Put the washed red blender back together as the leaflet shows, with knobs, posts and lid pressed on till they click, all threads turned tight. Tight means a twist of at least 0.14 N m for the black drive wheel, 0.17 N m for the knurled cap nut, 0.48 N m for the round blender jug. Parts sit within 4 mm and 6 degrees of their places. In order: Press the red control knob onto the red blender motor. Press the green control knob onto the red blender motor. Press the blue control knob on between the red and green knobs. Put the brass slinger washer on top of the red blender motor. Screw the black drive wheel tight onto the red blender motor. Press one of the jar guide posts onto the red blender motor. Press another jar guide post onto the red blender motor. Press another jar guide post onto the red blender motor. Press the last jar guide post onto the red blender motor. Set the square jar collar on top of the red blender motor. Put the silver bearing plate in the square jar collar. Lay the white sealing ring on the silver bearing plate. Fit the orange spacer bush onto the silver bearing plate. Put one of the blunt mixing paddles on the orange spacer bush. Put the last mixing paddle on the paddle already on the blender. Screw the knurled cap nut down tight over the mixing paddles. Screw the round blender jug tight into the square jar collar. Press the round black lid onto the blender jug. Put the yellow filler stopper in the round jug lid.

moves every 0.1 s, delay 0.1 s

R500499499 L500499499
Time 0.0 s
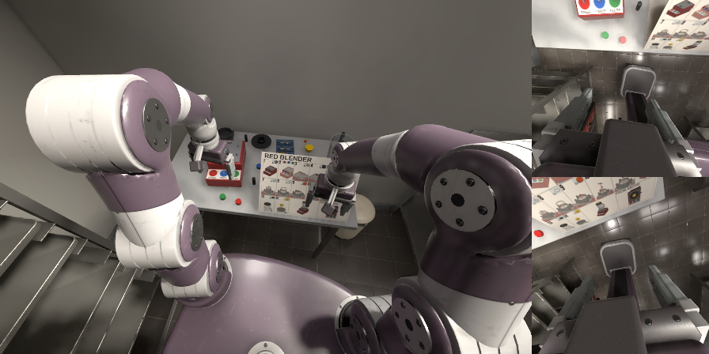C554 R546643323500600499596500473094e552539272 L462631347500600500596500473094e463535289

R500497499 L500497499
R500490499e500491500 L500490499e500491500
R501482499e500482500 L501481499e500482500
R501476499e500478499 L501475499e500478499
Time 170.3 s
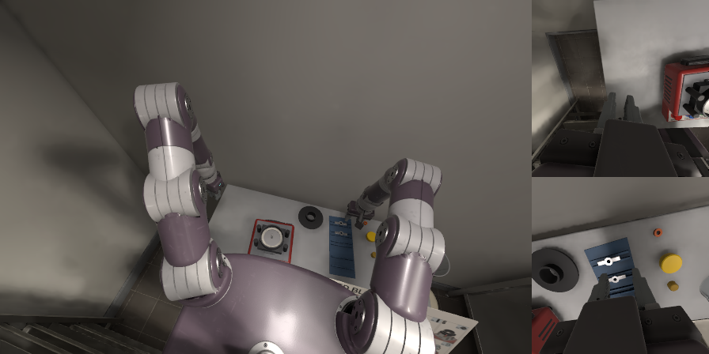C554 R605723348501600504596500473040e592606317 L448684357500600500587500451017e453561332

R547525506501502499500
R538526504
R523522503501501498500
R510516501
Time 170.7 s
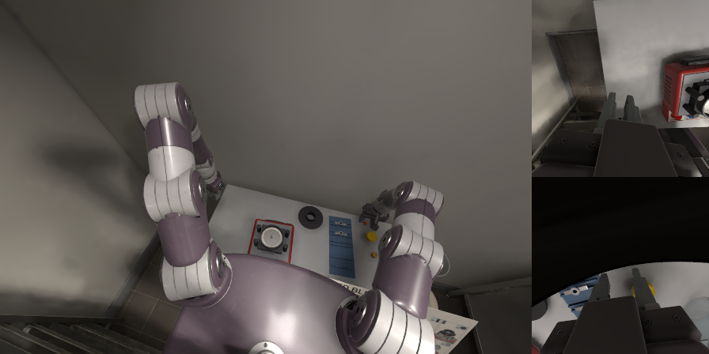C554 R623734351501600505596500470040e599623312 L448684357500600500587500451017e452561332

R502508500
R500502500
hold
hold
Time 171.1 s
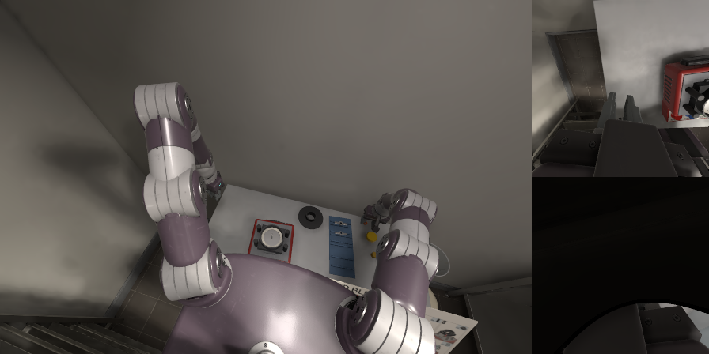C554 R625738352502600505595499470040e599626312 L448684357500600500587500451017e453561332

R499504499
R499510500
R499511500
R500508500501500500500
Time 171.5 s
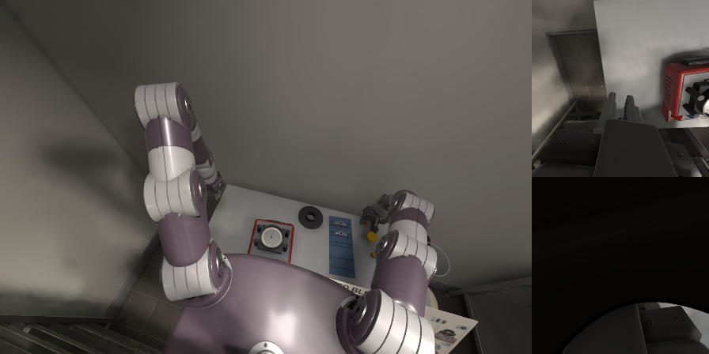C554 R625741352502600505595499470040e598631311 L448684357500600500587500451017e452561332

R500504500
hold
hold
hold
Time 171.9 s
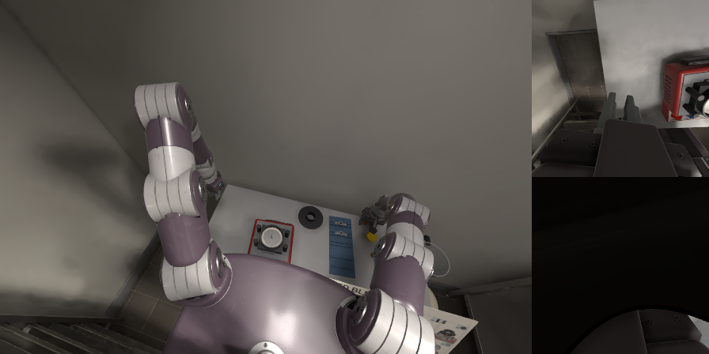C554 R625743352502600506595500470040e598632311 L448684357500600500587500451017e452561332

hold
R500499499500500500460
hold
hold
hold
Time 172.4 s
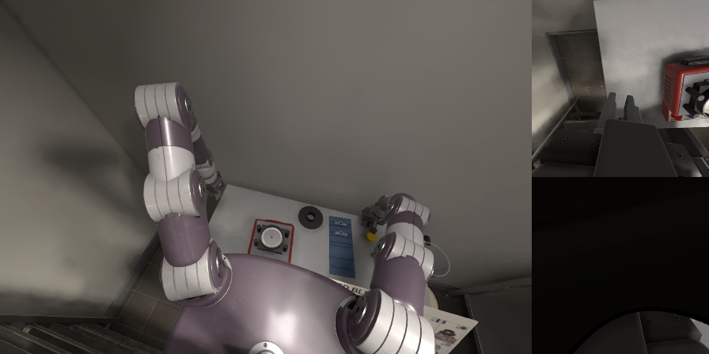C554 R625743352502600506595500470016e598632311 L448684357500600500587500451017e452561332

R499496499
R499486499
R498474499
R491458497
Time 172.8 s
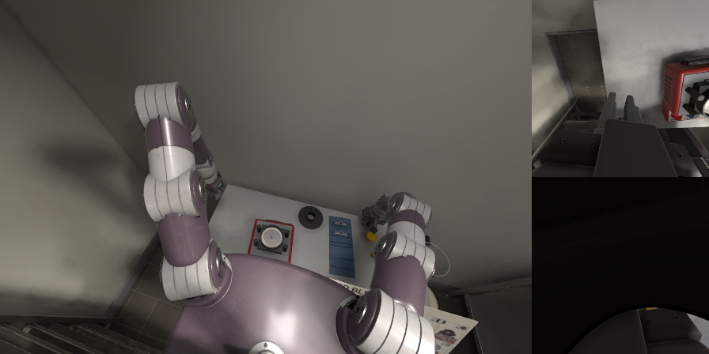C554 R625739352503600506595499470017e599625312 L448684357500600500587500451017e452561332

R482447494
R470447491499497501500
R458454488499494501500
R449464486499492501500
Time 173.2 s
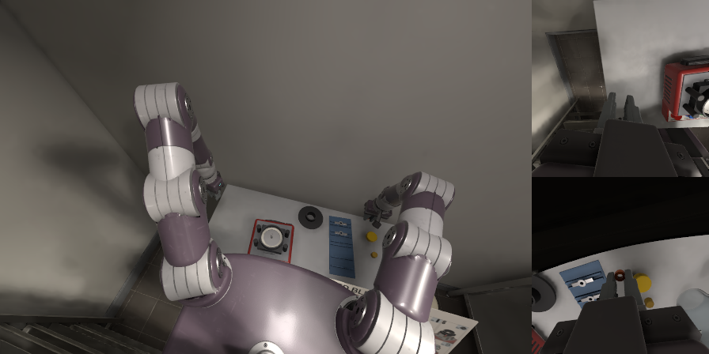C554 R615718349503600507596499473016e594598314 L448684357500600499587500451017e452561332

R444473484499490501500
R441480483499489501500
R439484482499488501500
R438486482499487501500
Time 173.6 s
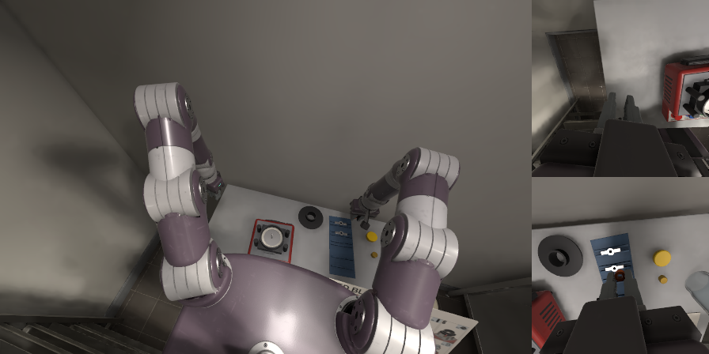C554 R591707343502600507599499487016e579583316 L448684357500600499587500451017e453561332

R439486483500486501500
R439485483500486501500
R439485483499486501500
R439485483499486501500
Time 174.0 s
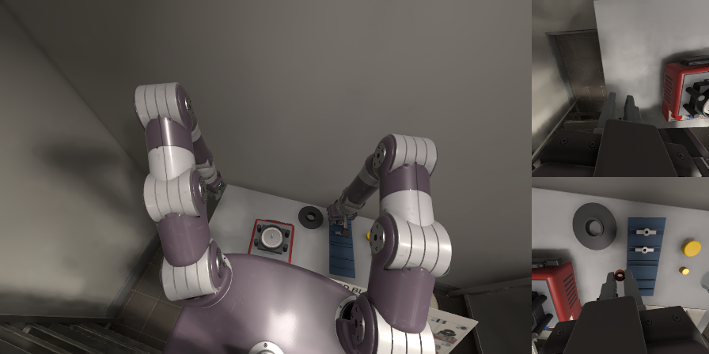C554 R565701335500600507600499507016e561575315 L448684357500600499587500451017e453561332

R439485484499486501500
R438485485499485501500
R439485485500486501500
R445485487500488501500e458487489 Le500500499
